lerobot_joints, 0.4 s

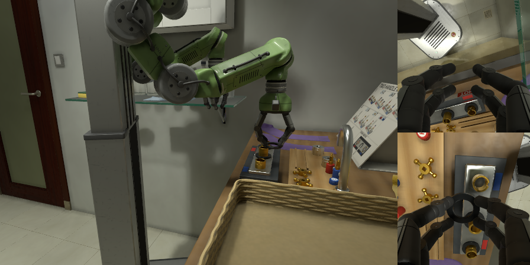R joints -15 -35 59 85 127 139 -19, 379 -117 121, 1 0 -100, -95 33 -1, 29, tips 19 -22 146, 18 23 147, -18 22 146, -18 -24 147. L joints -10 -61 57 122 75 -165 -50, 244 170 191, 0 0 -100, 70 71 0, 24, tips 18 20 147, 18 -20 147, -18 -20 147, -18 20 147. Torso joints 836. Base. Camera 92 -827 345, 8 96 -26, 100 -8 -1
{"right_j1.pos": -14.9, "right_j2.pos": -34.8, "right_j3.pos": 59.1, "right_j4.pos": 84.9, "right_j5.pos": 126.6, "right_j6.pos": 139.4, "right_j7.pos": -19.5, "right_grip.pos": 23, "right_thumb_x.pos": 18.9, "right_thumb_y.pos": -21.8, "right_thumb_z.pos": 146.3, "right_index_x.pos": 18.4, "right_index_y.pos": 23.2, "right_index_z.pos": 146.7, "right_middle_x.pos": -18.4, "right_middle_y.pos": 21.9, "right_middle_z.pos": 146.2, "right_ring_x.pos": -18.4, "right_ring_y.pos": -23.8, "right_ring_z.pos": 146.6, "left_j1.pos": -9.8, "left_j2.pos": -60.7, "left_j3.pos": 57.2, "left_j4.pos": 121.6, "left_j5.pos": 74.9, "left_j6.pos": -164.6, "left_j7.pos": -50.1, "left_grip.pos": 19, "left_thumb_x.pos": 18.4, "left_thumb_y.pos": 19.9, "left_thumb_z.pos": 146.5, "left_index_x.pos": 18.4, "left_index_y.pos": -19.7, "left_index_z.pos": 146.9, "left_middle_x.pos": -18.4, "left_middle_y.pos": -19.7, "left_middle_z.pos": 146.9, "left_ring_x.pos": -18.4, "left_ring_y.pos": 19.7, "left_ring_z.pos": 146.9, "t1.pos": 835.9, "forward.pos": 0.0, "left.pos": 0.0, "turn_left.pos": 0.0}

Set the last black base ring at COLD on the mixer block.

{"right_j1.pos": -13.3, "right_j2.pos": -41.8, "right_j3.pos": 54.8, "right_j4.pos": 91.9, "right_j5.pos": 131.2, "right_j6.pos": 132.6, "right_j7.pos": -17.2, "right_grip.pos": 12, "right_thumb_x.pos": 18.0, "right_thumb_y.pos": -12.8, "right_thumb_z.pos": 143.3, "right_index_x.pos": 18.4, "right_index_y.pos": 8.2, "right_index_z.pos": 141.7, "right_middle_x.pos": -18.4, "right_middle_y.pos": 8.9, "right_middle_z.pos": 142.2, "right_ring_x.pos": -18.4, "right_ring_y.pos": -7.8, "right_ring_z.pos": 141.5, "left_j1.pos": -9.8, "left_j2.pos": -59.9, "left_j3.pos": 56.1, "left_j4.pos": 122.0, "left_j5.pos": 75.0, "left_j6.pos": -164.9, "left_j7.pos": -49.8, "left_grip.pos": 19, "left_thumb_x.pos": 18.4, "left_thumb_y.pos": 20.3, "left_thumb_z.pos": 147.1, "left_index_x.pos": 18.4, "left_index_y.pos": -20.0, "left_index_z.pos": 147.0, "left_middle_x.pos": -18.4, "left_middle_y.pos": -20.0, "left_middle_z.pos": 147.0, "left_ring_x.pos": -18.4, "left_ring_y.pos": 20.1, "left_ring_z.pos": 147.0, "t1.pos": 837.7, "forward.pos": -0.2, "left.pos": 0.0, "turn_left.pos": 0.0}
